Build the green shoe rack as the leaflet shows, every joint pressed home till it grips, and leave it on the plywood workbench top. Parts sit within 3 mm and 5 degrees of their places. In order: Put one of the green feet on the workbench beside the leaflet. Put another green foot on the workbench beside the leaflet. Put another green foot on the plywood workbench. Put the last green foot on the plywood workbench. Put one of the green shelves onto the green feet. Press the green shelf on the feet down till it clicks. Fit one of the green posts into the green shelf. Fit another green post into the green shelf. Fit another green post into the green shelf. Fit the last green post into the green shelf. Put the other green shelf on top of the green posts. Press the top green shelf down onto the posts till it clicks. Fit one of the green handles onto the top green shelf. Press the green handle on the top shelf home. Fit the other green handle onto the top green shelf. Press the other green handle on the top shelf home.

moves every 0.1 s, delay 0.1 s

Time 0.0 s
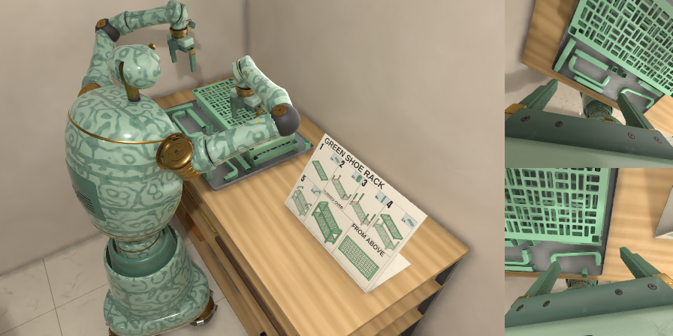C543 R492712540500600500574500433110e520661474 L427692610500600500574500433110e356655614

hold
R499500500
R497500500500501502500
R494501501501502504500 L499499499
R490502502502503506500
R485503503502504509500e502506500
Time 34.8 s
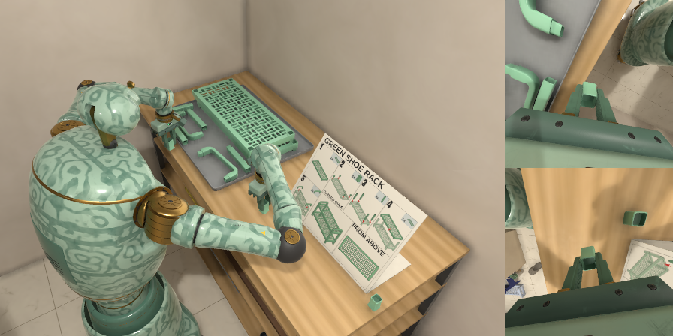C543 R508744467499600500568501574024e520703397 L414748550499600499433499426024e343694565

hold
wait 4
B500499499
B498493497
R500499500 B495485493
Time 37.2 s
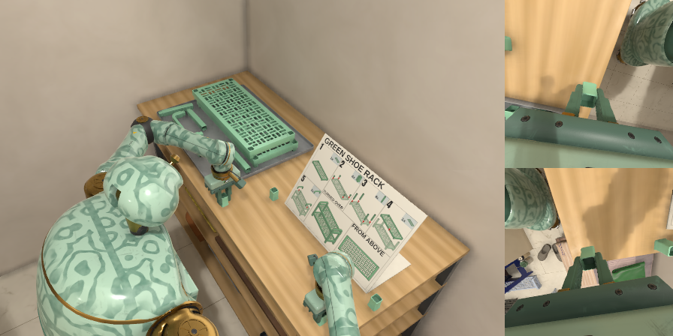C543 R544744368499600500584501555024e539703297 L474747471499600500417499445024e409693504

R499500501 B496487493
hold
hold
hold
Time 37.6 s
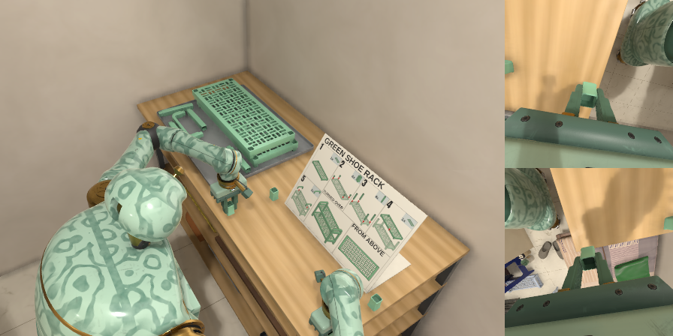C543 R546745358499600500585501553024e539703288 L479747464499600500416499447024e414693498

hold
R500500499 L499500499
R499505502 L498506501
R498511504500499500500 L497512503500499500500
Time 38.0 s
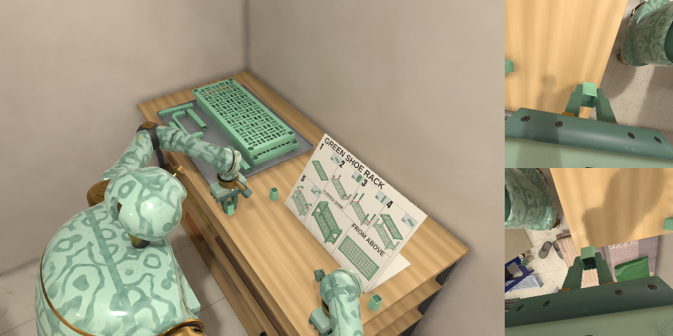C543 R546745359499600500585501553024e539703288 L478748464499600499416499446024e414694498

R498514504 L496514503
R499513503501499499500 L496513502
R499508502 L497507502
L499502501
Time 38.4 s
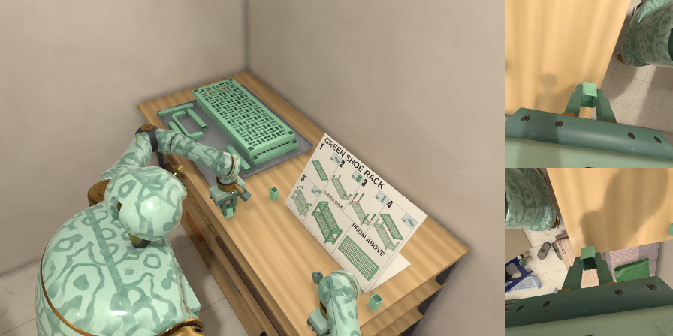C543 R545750361499600500584501554024e539706289 L477753465499600499416498446024e412697498

hold
hold
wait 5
R500499498 L500500499
hold
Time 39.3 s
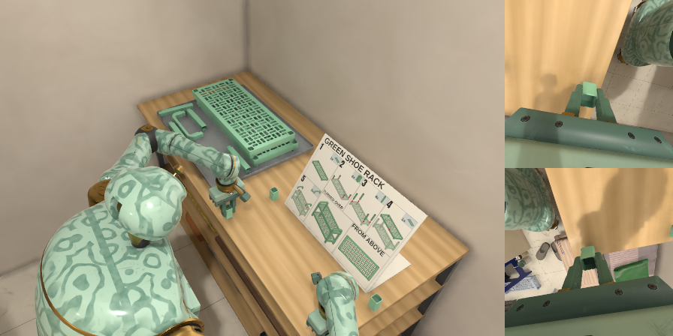C543 R545751361500600500584500554024e539707289 L477754465499600499416499446024e412697498

hold
hold
R500502500 L500502499
R501505500 L501505499
R501508499 L503509500500500499500
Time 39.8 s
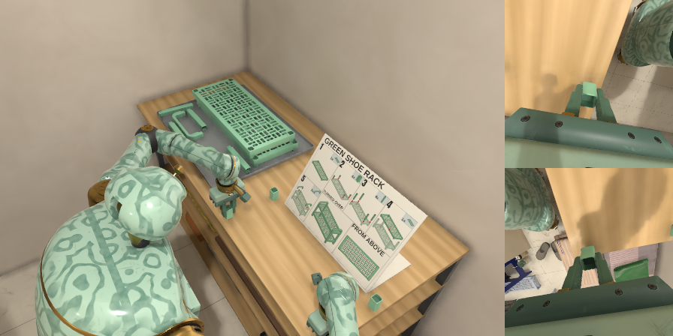C543 R546751360500600500584500554024e539707289 L477754465499600499416499446024e412697498

R501510499 L503511500
R501509499499500500500 L502510500
R500507499 L501508500501499499500
R500505500500500500500 L500506500
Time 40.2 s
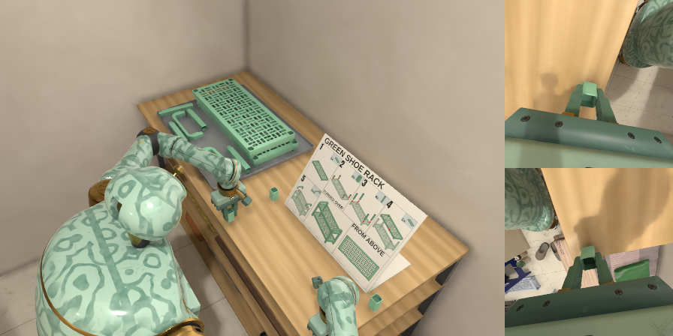C543 R546755360500600500584500554024e538709289 L478759465499600499416499446024e413700497

R499504500 L499504499500500500500
hold
hold
L500500500500500500500
